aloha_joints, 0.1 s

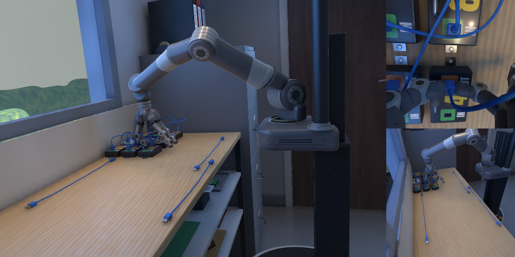R joints -37 52 -53 85 -116 -82 -1, 659 32 37, -9 -2 -100, -100 -3 9, 9, tips 0 -18 157, 30 102 174, 0 14 159, -30 99 175. Torso joints 708. Base. Camera -11 1330 378, 33 -92 -19, -94 -32 -9
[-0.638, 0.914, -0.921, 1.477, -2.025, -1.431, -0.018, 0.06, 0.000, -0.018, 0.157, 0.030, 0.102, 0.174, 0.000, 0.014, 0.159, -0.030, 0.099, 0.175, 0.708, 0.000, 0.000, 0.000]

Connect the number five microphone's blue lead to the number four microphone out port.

[-0.630, 0.936, -0.910, 1.473, -2.019, -1.418, -0.026, 0.00, 0.000, 0.005, 0.141, 0.030, 0.108, 0.170, 0.000, -0.022, 0.131, -0.030, 0.099, 0.175, 0.707, 0.000, 0.000, 0.000]
